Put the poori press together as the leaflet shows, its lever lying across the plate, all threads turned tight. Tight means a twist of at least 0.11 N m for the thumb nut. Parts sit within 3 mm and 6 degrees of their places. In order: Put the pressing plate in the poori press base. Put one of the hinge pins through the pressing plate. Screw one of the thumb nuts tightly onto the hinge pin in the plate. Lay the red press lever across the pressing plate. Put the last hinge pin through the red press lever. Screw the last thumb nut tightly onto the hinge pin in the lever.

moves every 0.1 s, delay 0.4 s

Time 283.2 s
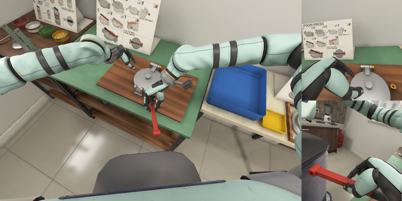C560 R503606305498586450400501506003t513529603i515551605m505538553e593546310 L482603359559581495505491401018t513482604i513439605m505463562e398559292 E495554

R492484553500507500500
R495487558
R498491553501501501500
R500493543
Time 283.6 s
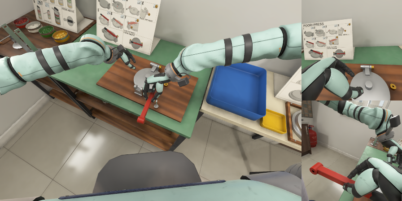C560 R500602316479587454409501542003t514528603i514551604m505538553e596537308 L482603359559581495505491401018t513482604i513439605m505463562e398559293 E495554

R501496524
R501498506
hold
hold
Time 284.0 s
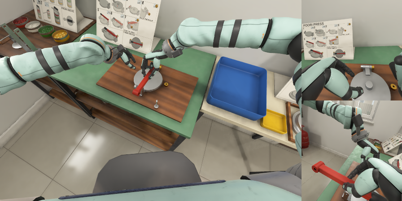C560 R498597339477586455411500546003t515528603i514551604m505538553e590541310 L482603359559581495505491401018t513482604i513439605m505463562e398559292 E495554

R500499499 L500499499
R500504500e501522501 L500505500e501512501
R500513500e503543502 L500514500e501528501
R500522500499500500500e503551502 L500522500499500500500e500538502
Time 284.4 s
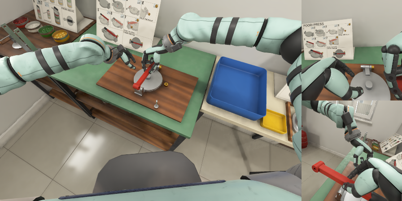C560 R499597344477586455411500546003t515528603i514551604m505538553e588543312 L482603358559581495505491401018t513482604i513439605m505463562e398559292 E495554

R500524500e502550503 L501525500e500539502
R500523499e502545503 L501523499e499537502
R500519498e502539503 L500519498e499534502
R500514497e502534504 L500514498501500500500e499531503
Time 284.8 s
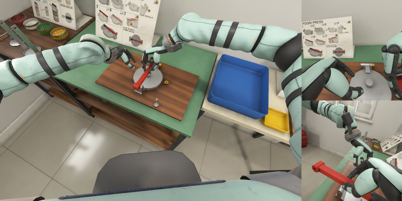C560 R499598342477586455411500546003t515528603i514551604m505538553e589548310 L482604357559581495505490401018t513482604i513439605m505463562e398561291 E495554

R501506497501500500500e502528505 L500506498e498526504
Re500517503 L500499498501500500500e499515503
R500496499
hold
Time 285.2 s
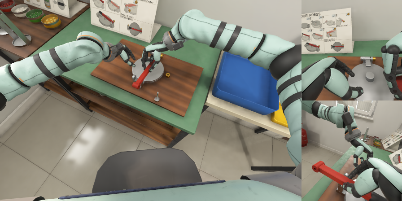C563 R499597337477586455411500546003t515528603i514551604m505538553e591557306 L483603352559581495505490401018t513482604i513439605m505463562e398566286 E495554

hold
hold
R499502518502500501500
R498504536503499501500 L501497497
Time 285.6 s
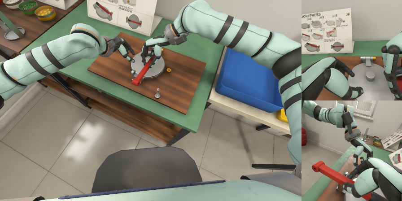C564 R500593334477587456411500546003t515528603i514551604m505538553e592559304 L483599349559581496505491401018t513482604i513439605m505463562e397568284 E495554

R497507538503499501500 L504483487501499497500
R497509533503500501500 L507471475502498494500
R498510523503500501500 L512476461503498492500
R499509514 L515490451503498491500
